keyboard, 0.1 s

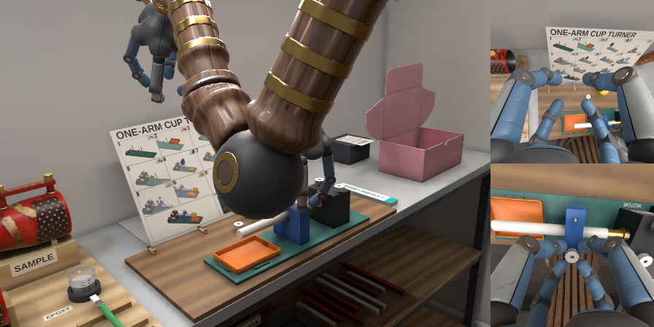R 100 389 888, 0 100 0, 100 0 -4, 33, tips 0 -26 179, 26 0 179, 0 26 179, -26 0 179. L -175 125 919, -23 82 52, 16 -50 85, 53, tips 0 37 179, 36 0 179, 0 -36 179, -37 0 179. Base. Camera 515, -2 32 95, 100 5 0

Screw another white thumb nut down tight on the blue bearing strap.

-
